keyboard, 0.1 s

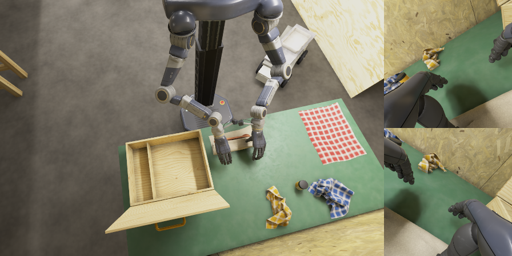R 197 1170 333, 19 97 -13, 23 -18 -96, 96, tips 15 -12 123, 21 106 124, 4 106 125, -13 106 121, -28 104 102. L 341 1168 353, -11 97 -20, -23 17 96, 96, tips 15 13 123, 21 -106 124, 4 -106 126, -13 -107 122, -28 -102 103. Base. Camera 2060, 0 92 39, 100 0 0

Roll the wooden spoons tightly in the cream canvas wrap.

R> x1 L> a1 w1
